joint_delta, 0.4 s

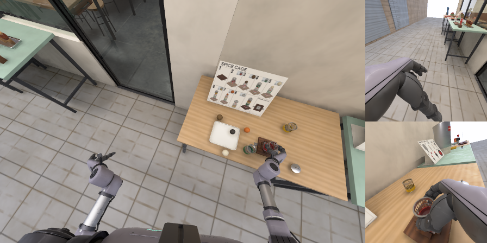R joints -17 26 75 -49 -35 163, 409 -554 68, 77 -5 -64, -7 -100 0, 51, tips 15 15 124, 24 81 125, 5 82 125, -12 42 56, -28 40 51. L joints -41 23 114 -29 -65 145, 258 475 114, 57 6 -82, 24 -97 10, 96, tips 15 12 123, 26 -105 124, 5 -106 125, -16 -106 122, -40 -102 103. Torso joints 591. Base. Camera 216 5 878, 36 3 -93, 9 -100 0

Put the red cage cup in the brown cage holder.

R499501504506498495503t500498500i500501500m500501500r500500500l500500500
